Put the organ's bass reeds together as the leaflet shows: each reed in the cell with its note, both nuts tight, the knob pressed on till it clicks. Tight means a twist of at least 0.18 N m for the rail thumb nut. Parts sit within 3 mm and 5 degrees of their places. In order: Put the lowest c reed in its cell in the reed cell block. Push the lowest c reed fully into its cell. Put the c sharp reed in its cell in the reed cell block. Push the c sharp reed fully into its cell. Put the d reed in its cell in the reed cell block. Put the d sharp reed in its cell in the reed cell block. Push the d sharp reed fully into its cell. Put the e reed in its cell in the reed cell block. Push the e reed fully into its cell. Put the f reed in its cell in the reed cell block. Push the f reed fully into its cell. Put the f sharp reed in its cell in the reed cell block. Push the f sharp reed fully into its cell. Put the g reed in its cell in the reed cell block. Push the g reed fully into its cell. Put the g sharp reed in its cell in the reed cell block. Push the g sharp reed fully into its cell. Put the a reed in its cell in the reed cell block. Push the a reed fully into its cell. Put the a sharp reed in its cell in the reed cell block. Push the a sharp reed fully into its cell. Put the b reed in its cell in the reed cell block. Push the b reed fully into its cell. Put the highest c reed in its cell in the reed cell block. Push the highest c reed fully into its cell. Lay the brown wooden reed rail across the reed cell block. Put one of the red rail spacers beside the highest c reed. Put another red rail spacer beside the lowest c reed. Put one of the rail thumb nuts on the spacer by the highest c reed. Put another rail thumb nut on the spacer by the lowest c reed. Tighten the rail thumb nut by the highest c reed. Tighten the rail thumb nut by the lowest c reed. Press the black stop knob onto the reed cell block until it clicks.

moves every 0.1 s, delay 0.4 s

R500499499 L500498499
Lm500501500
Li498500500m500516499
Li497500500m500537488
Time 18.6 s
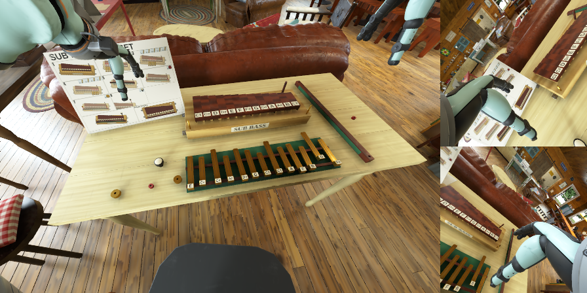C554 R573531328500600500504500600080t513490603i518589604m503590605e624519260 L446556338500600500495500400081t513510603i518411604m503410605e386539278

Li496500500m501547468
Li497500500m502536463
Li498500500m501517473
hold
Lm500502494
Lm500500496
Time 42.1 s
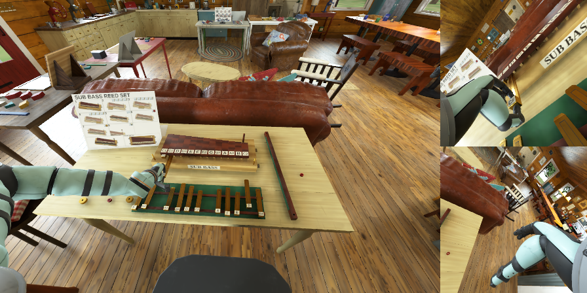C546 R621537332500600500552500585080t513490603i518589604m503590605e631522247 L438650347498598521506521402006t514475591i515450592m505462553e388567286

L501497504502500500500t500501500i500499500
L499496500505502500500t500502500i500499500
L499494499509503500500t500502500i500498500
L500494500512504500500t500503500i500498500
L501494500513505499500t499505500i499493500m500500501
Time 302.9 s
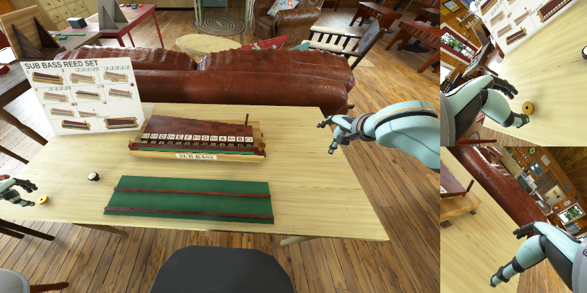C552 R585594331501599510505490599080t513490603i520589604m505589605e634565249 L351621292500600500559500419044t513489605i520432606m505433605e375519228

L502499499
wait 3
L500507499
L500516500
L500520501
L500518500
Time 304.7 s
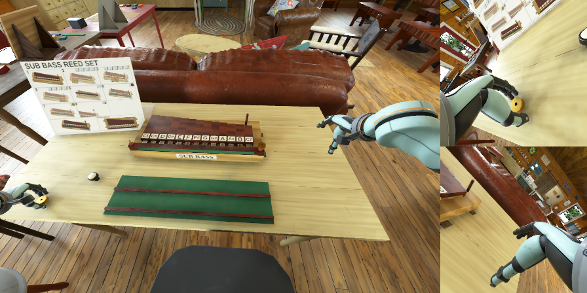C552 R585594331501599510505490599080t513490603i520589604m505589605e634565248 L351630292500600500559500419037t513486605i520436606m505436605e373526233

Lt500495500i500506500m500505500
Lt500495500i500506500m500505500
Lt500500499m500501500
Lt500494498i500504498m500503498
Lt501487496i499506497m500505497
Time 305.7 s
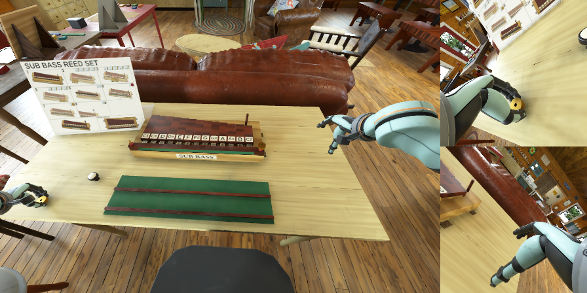C552 R585594331501599510505490599080t513490603i520589604m505589605e634565248 L351631292500600500559500419020t513479604i520448605m505445605e373526233

R499499499500499500500 L500497499
R494499500500495500500 L500488499
R488499500499490500500 L501478500
R482499500499486499500 L507469504
R478499501499484499500 L514463508
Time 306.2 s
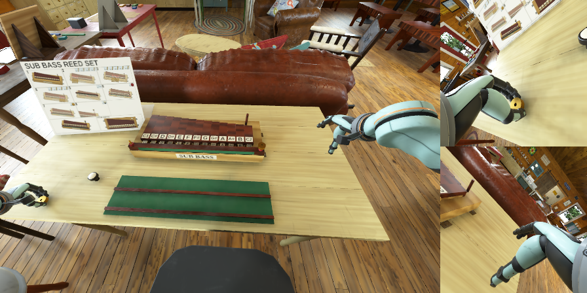C552 R585594331501599510504490599080t513490603i520589604m505589605e634565248 L351630292500600500559500419019t513478604i520447605m505445605e373526233

R477499502499483500500 L524465515
R478499502499483500500 L532470522
R477499501498483500500 L536474524500499500500
R476499501498483500500 L537477525
R476499501499483499500 L538480526
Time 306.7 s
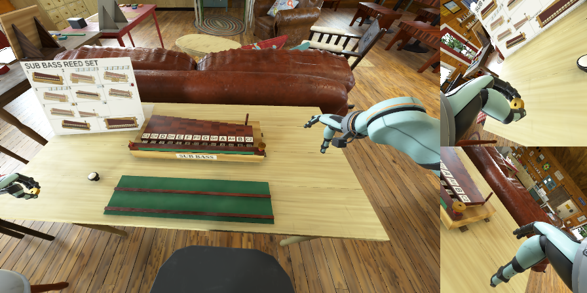C552 R577594331500600509484492598080t513490603i520589604m505589605e633567253 L354618294500600500559500419019t513478604i520447605m505445605e376518228

R477499501499482499500 L538483526
R477499501499482500500 L539487527
R476499501499483500500 L540490528
R477499502499483500500 L541491528
R477499502499483500500 L541492528
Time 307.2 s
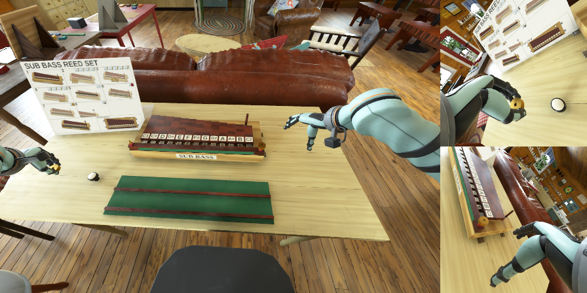C552 R563594332500600505450495586080t513490603i520589604m505589605e628570261 L375604310499600500560500420019t513478604i520447605m505445605e377516230

R477499501499483499500e482507519 L541491527500499500500
R477499501499483499500 L540491527e505526544
R477501501499483500500 L539492527t500484496
R478504500499484500500t500502501i500497501m500497500 L538493525501500500500
R486509500499490500500t500508501i500492501m500492500 L529497519
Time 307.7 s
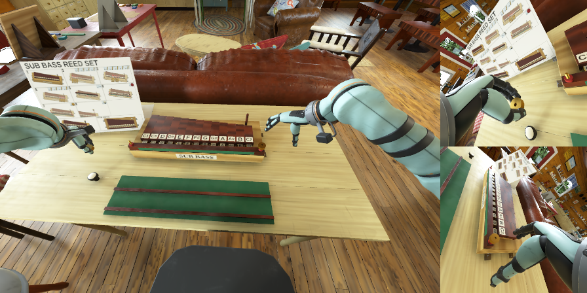C552 R549594333499600502424498565080t513490603i520589604m505589605e621573270 L397599326500600500560500420019t513478604i520447605m505445605e373529245

R494514500500495500500t500512501i500488501m500488500 L518502511
R498510498t500511501i500488500m500488500 L509507504
R500504498t500509501i500490500m500488500 L503509500
R501501499t500505499i500491500m500490500 L501508498
R501500499t500503498i500496500m500495500 L500505498
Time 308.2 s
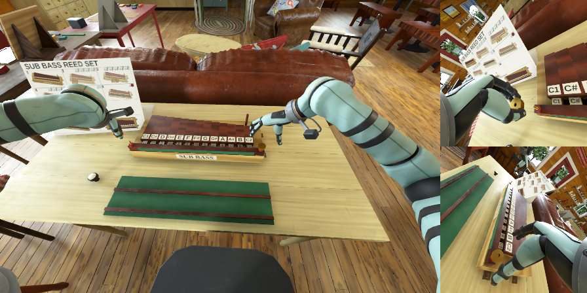C552 R539599334500600500410500543078t513493604i520583606m505584605e612576278 L416598339500600500561500421019t513478604i520447605m505445605e377541266

Rt500506499i500496500m500496500
Rt500499500
Rt500504500i500495499m500495499 L500498499
Ri500499500m500499500
R500500499i500499500m500499500 L501499499
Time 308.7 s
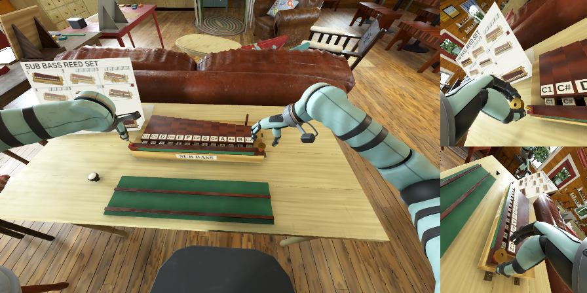C552 R539601334500600500409500542051t513506605i520570606m505570605e611578278 L417602340500600500561500421019t513478604i520447605m505445605e378545269

R500507499i500502500m500502500 L503503499
R500514499i500501500 L505508499
R500517500 L504508499
R501517500t500503500i500497500m500497500 L502505500
R501510499t500505500i500495500m500495500 L499503500
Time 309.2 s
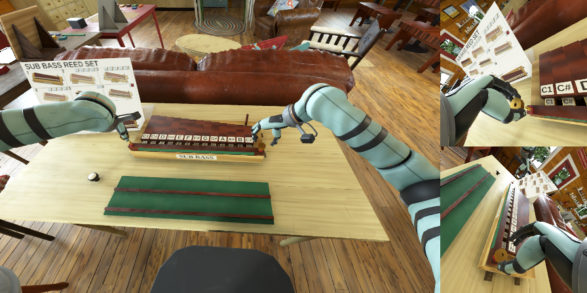C552 R539602334500600500409500542044t513510605i520567605m505566605e611579278 L417602340500600500561500421019t513478604i520447605m505445605e378545269

Ri500495500 L498502499
Rt500505500i500495500m500495500 L497500499
Rt500505500i500495500m500495500 L498499500
Ri500495500 L500499499
Rt500505500i500495500m500496500 L501499497
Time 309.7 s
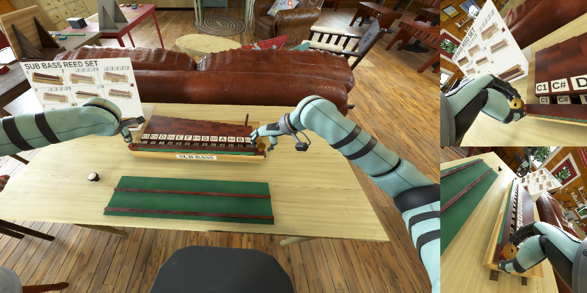C552 R539610334500600500409500542038t513513605i520564605m505564605e610583276 L418607340500600500561500421019t513478604i520447605m505445605e379547270

Rt500505500i500495500m500496500 L502498498
Rt500505500i500495500m500496500 L503498499
Rt500503500i500495500m500495500 L502498500
Ri500499500m500499500 L501499501
Rt500508498i500497499m500497499 L499499500
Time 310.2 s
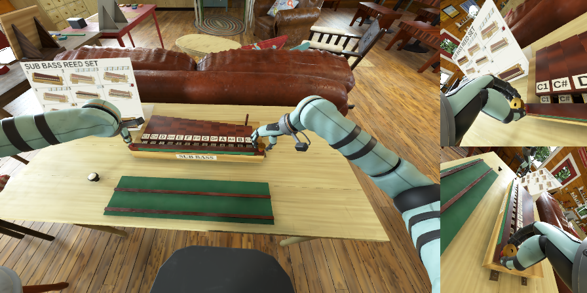C552 R539610334500600500409500542025t513520605i520557605m505558605e610583276 L417607340500600500561500421019t513477604i520447605m505445605e379547270

Rt501515496i499494498m500495498 L498500498
Rt501518494i499492497m500492496 L500500498
Rt501516495m500492497 L501500498
Rt501517495i499491497m500491496
Rm500491497 L501499499
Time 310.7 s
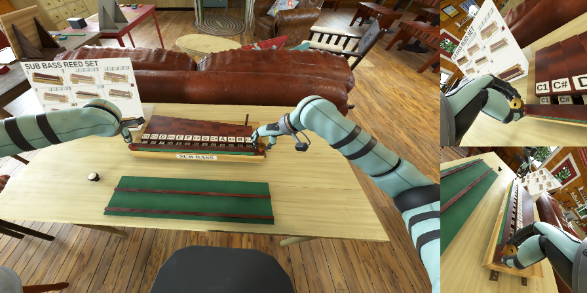C552 R539610334500600500409500542020t513522605i520554606m505556606e610583276 L417608341500600500561500421019t512477604i520447605m505445605e379548270

hold
hold
hold
hold
R500498499500522500500e501503497 L500500499
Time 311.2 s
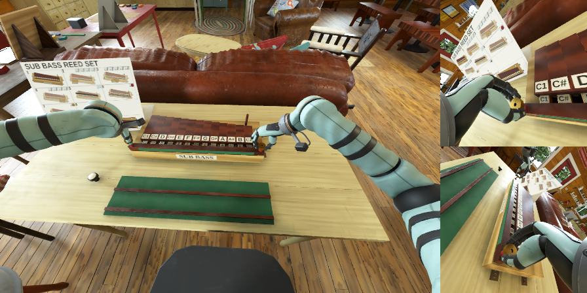C552 R539610334500600500409500542019t513523604i521553605m506556605e610583276 L418608340500600500561500421019t512477604i520447605m505445605e379548270

R500498499499544500500 L501502499
R500498499500551500500e497504500 L501502498t502485495i498508498m501508497
R500499499501552500500 L501502499500504500500
R500499499501553500500 L501502499500522500500
R500498499500549500500 L501500498500541500500
R500498499501530500500t504516495i498492498m499490496 L501500498500551500500
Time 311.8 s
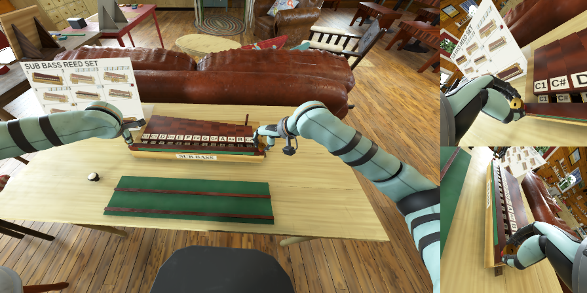C552 R538610334500600499435501576018t512523604i521553605m506556605e611584275 L418609340500600500561500421019t512477604i520447605m505445605e379548270

R500498499501510499500 L501500498499553499500
L501500498500549499500
L501500499501545499500
L501499500501532499500
L501499500501514499500
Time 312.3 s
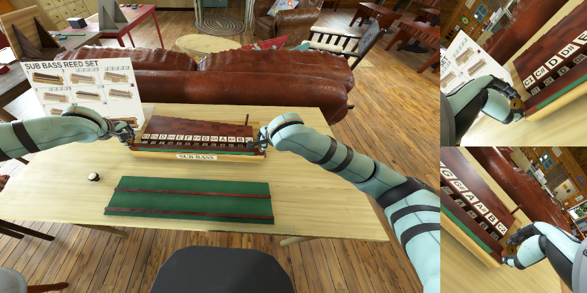C552 R538610335500600501506499600018t512524604i521553605m506556605e604586281 L418610340499600499503499400019t513478604i519447605m506445605e375545262

Lm499505498
L501499499500501500500
hold
Li499506498
Rt501507498i499496499m500495498 Lt500492498i500503499m500502499
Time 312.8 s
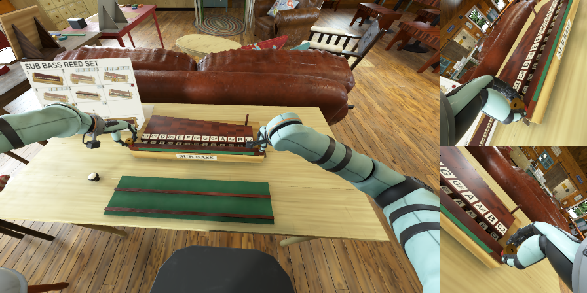C552 R538610335500600501506499600018t513524604i521553605m506556605e603586281 L418610340500600500448500414019t514479604i519448605m506446604e374543259

Rt500499500i500501500m500500501 Lt500501500i500499500m501500500
Rm500501500 Lm500499500
Rt500499500i500502500m500502500 Lt500501500i500498500m500498500
Rt500498500i500502500m500502499 Lt500501500i500498500m500497500
Rt500497500i500503500m500503500 Lt500503500i500497500m500496500
Rt500495500i500507500m500505500 Lt500505500i500492500m500495500
Rm500503500 Lt499504500
Ri499504500 Lt499501500
Lm500498501
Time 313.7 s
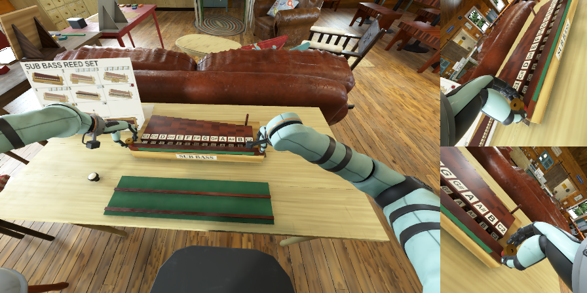C552 R538610335500600500506500600024t513521604i521556606m506559605e603586281 L418610340500600500448500415024t514481604i519445605m505443605e374543259

hold
Lt500499500
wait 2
R501499499499482500500t500497500i500502500m500502500 L500499499500481501500t500503500i500496500m500497500
R501499499499463500500t500494500i500505500m500505500 L501499499499463501500t500505500i500495500m500495500
R502498498500455501500t500495500 L501497498504469499500
R502498499500451501500e515498488 L499497496510486498500
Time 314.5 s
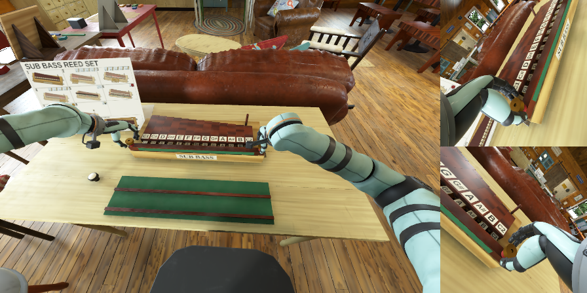C552 R538610335500600500506500600033t513517604i520562606m506562605e603586281 L418610340500600500448500415033t513484604i520438605m505438606e374543259

R502499499504462503500 L497499492513496498500
R503500497508483507500 L497502488513499498500
R507502494509496508500 L503501488510501498500
R509503491510500509500 L511499492
R510502495507500507500 L514499491
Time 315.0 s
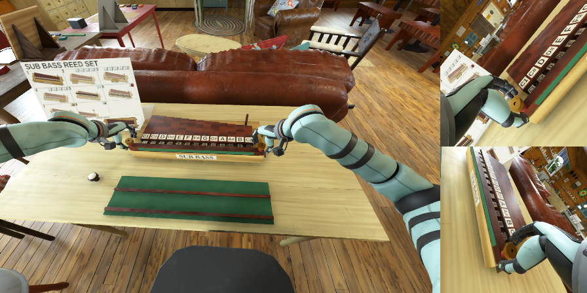C552 R538610335500600500439500579043t513512604i520567606m506567605e610584276 L417610340501600509486509401043t513488604i520433605m505433606e373542257

R513500502503500503500 L512498485m501503499
R515499503 L504498483
R518499498 L494499483m500507498
R515499490i499495499 L488499488m499508498
R508498483i499492499 L483498495m498509498
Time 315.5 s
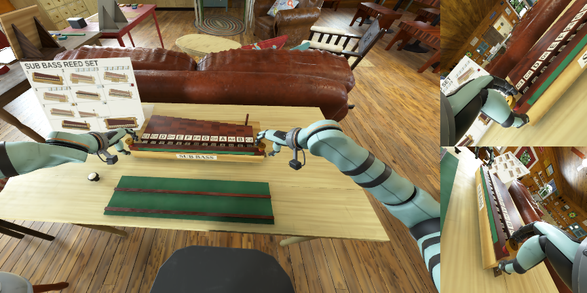C552 R542611333487598514434481573044t513511604i520569606m506568605e616590263 L421611335503598520486520403046t513489604i520433605m505428606e372542252

R498498482i501491499 L479499500m497507499
R489498485i501493500 L476500503500498501500i500499500m496503500
R484500488i502498500 L480502508
R485500490i502501501 L486501515m498497501
R484501494i501503501m501505501 L496501518i500493500m499496501
